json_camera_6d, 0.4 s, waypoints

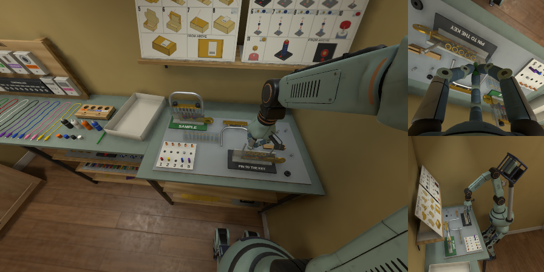R 202 35 564, 0 59 80, -99 -14 10, 7, tips 0 -12 146, 9 5 146, -10 5 146. Base. Camera 665, 0 -60 -80
{"arm": {"position": [0.202, 0.035, 0.564], "rotation": [-0.170, 0.792, -0.586, -0.985, -0.139, 0.098], "gripper": 0.007, "thumb": [0.000, -0.012, 0.146], "index": [0.009, 0.005, 0.146], "middle": [-0.010, 0.005, 0.146]}, "base": [0.000, 0.000, 0.000]}

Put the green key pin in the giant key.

{"arm": {"position": [0.207, 0.048, 0.610], "rotation": [-0.123, 0.797, -0.591, -0.992, -0.096, 0.077], "gripper": 0.000, "thumb": [0.000, -0.002, 0.140], "index": [-0.004, -0.002, 0.138], "middle": [0.004, -0.003, 0.137]}, "base": [-0.001, 0.000, 0.000]}
